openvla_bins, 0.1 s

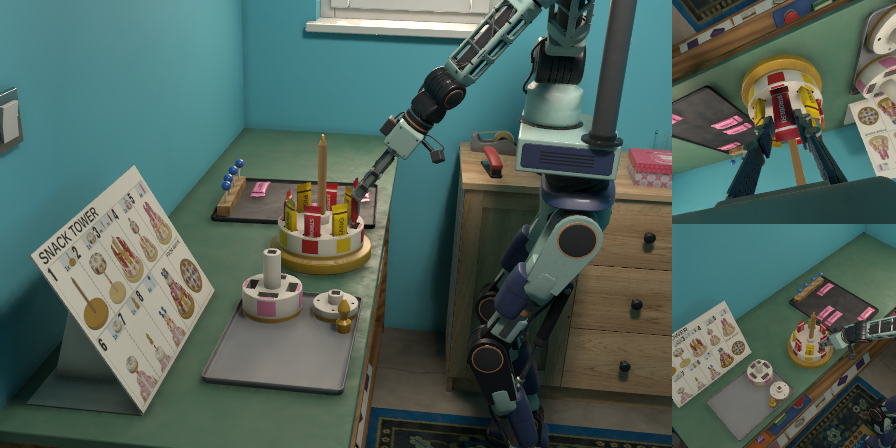R 59 -79 1715, -58 70 43, -23 36 -90, 35. Base. Camera 1518, 2 -92 -39

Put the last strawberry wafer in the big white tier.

127 135 131 128 128 128 58 128 128 128
